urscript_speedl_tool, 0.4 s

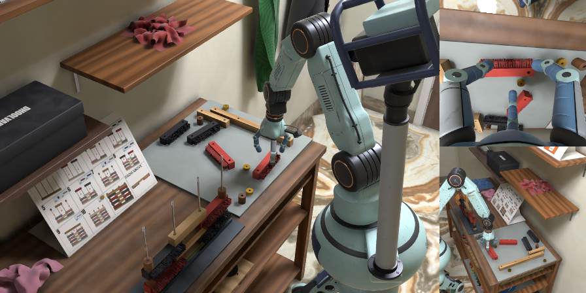R 172 1188 1491, -3 100 -2, -87 -3 -49, 74, tips 0 -45 147, 39 22 147, -39 23 147. Base. Camera 1289, 0 61 79, 100 1 0

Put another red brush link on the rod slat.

speedl(in_tool([-0.013, -0.027, 0.028, 0.05, 0.00, 0.03]), a=5)
rq_move(121)
set_thumb([0.000, 0.000, 0.000])
set_index([0.000, 0.000, 0.000])
set_middle([0.000, 0.000, 0.000])
set_base([0.000, 0.000, 0.000])
